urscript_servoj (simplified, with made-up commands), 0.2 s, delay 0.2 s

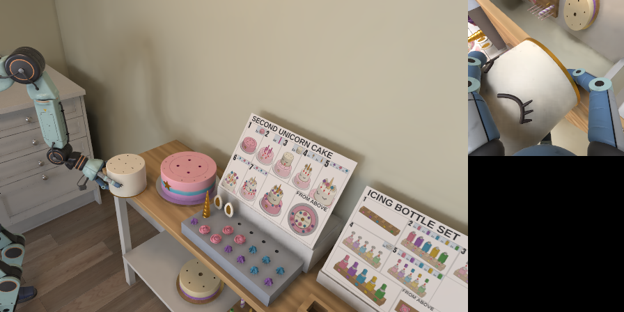R joints 9 55 120 13 -59 -120, 570 -141 -29, 80 -33 -50, 9 89 -44, 139, tips 0 -98 136, 34 20 147, -83 48 138. Torso joints 312. Base. Camera 508 -1308 845, 37 75 -54, 92 -39 8
servoj([0.1498, 0.9616, 2.0865, 0.2305, -1.0370, -2.0919])
rq_move(5)
set_thumb([0.000, -0.098, 0.136])
set_index([0.034, 0.020, 0.147])
set_middle([-0.083, 0.048, 0.138])
set_torso([0.312])
set_base([0.000, 0.000, 0.0000])

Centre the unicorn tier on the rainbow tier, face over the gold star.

servoj([0.1490, 0.9623, 2.0852, 0.2312, -1.0362, -2.0919])
rq_move(51)
set_thumb([0.000, -0.075, 0.147])
set_index([0.025, 0.014, 0.147])
set_middle([-0.079, 0.046, 0.141])
